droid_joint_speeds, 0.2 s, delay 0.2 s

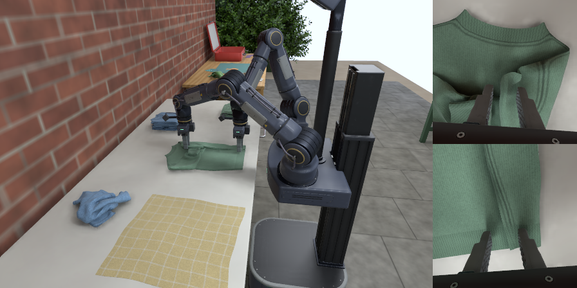R joints -36 30 -3 125 -25 40 58, 312 -51 826, -1 -1 -100, -5 -100 1, 34. L joints -27 62 -4 60 -16 68 36, 569 -29 834, -1 0 -100, 5 -100 0, 30. Torso joints 430. Base. Camera 196 1135 1457, 17 -87 -46, -98 -18 -3

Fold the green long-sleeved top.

[-0.03, -0.21, 0.07, -0.08, 0.10, 0.23, -0.05, 0.69, 0.05, -0.28, -0.02, 0.20, -0.02, 0.01, -0.08, 0.73, 0.000, 0.000, 0.000, 0.00]
